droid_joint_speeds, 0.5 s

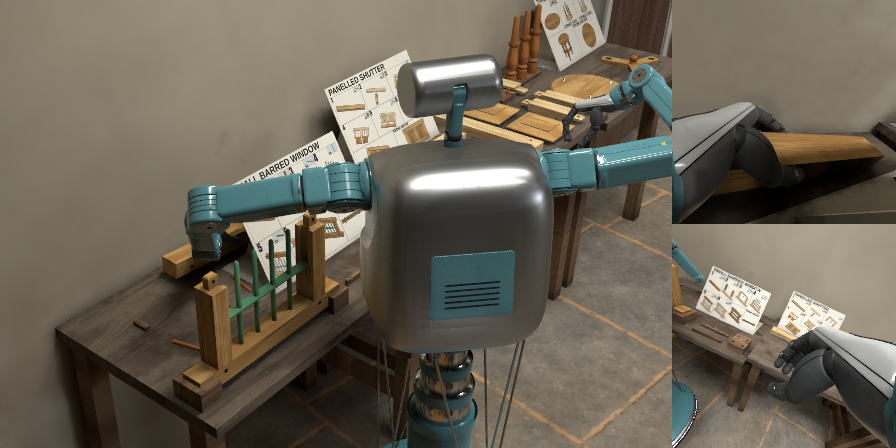R joints 63 105 -43 105 141 -73 -32, 359 -403 353, -14 33 -93, 77 63 10, 23, tips 15 28 125, 24 66 125, 6 66 125. L joints 53 78 -94 81 84 25 72, 513 489 48, 57 -62 -53, -74 -68 0, 49, tips 13 -15 124, 20 -79 125, 4 -80 125. Torso joints 270. Base. Camera -1639 504 1387, 84 -12 -52, -14 -99 0

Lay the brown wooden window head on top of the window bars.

[0.00, 0.01, -0.01, 0.00, 0.01, 0.00, -0.01, 0.75, 0.000, 0.000, 0.000, 0.000, 0.000, 0.000, 0.000, 0.000, 0.000, -0.07, 0.23, -0.07, 0.00, -0.32, 0.24, 0.38, 0.65, 0.003, -0.001, -0.001, 0.000, 0.000, 0.000, 0.000, 0.000, 0.000, 0.000, 0.000, 0.000, 0.000]
